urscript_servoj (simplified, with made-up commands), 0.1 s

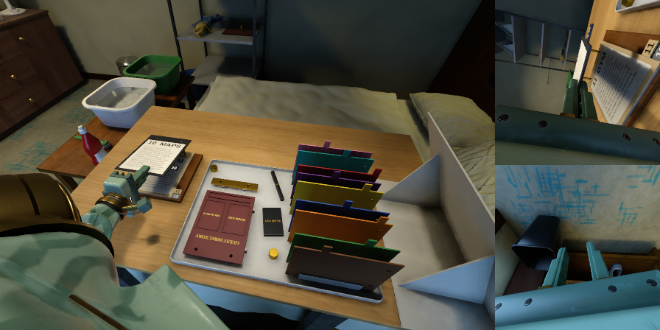R joints -21 19 -15 47 129 28 -72, 23 -443 456, 10 -41 -91, 79 59 -18, 30. L joints -29 -2 48 119 81 -20 42, 289 548 887, 87 46 -16, -14 -7 -99, 2. Torso joints 323. Base. Head 39 46. Camera 134 51 1360, 54 44 -72, 63 -78 0
right: servoj([-0.3728, 0.3261, -0.2642, 0.8225, 2.2490, 0.4889, -1.2569])
right: rq_move(186)
left: servoj([-0.4976, -0.0389, 0.8303, 2.0834, 1.4149, -0.3468, 0.7403])
left: rq_move(250)
set_torso([0.323])
set_base([0.000, 0.000, 0.0000])
set_head([0.6811, 0.8018])

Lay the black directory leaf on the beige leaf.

left: servoj([-0.5054, -0.0351, 0.8209, 2.0760, 1.4412, -0.3294, 0.7076])
left: rq_move(255)
set_head([0.6793, 0.8027])
